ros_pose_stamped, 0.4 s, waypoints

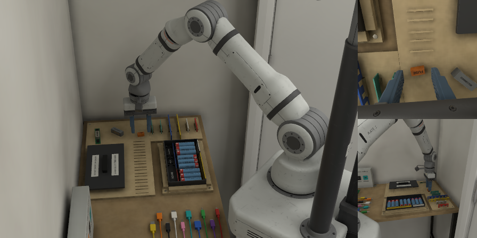R 660 -16 31, 0 1 -100, 70 71 0, 44. Base. Camera -361 1096 1102, 50 -65 -56, -79 -61 0
pose: {position: {x: 0.6600, y: -0.0158, z: 0.0308}, orientation: {x: -0.381, y: -0.925, z: -0.003, w: 0.001}}
gripper: {position: 0.0441}
base: {forward: 0.0000, left: 0.0000, turn_left: 0.000}

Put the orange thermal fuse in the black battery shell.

pose: {position: {x: 0.6605, y: -0.0152, z: 0.0190}, orientation: {x: -0.336, y: -0.942, z: -0.001, w: 0.000}}
gripper: {position: 0.0360}
base: {forward: 0.0002, left: 0.0000, turn_left: 0.000}
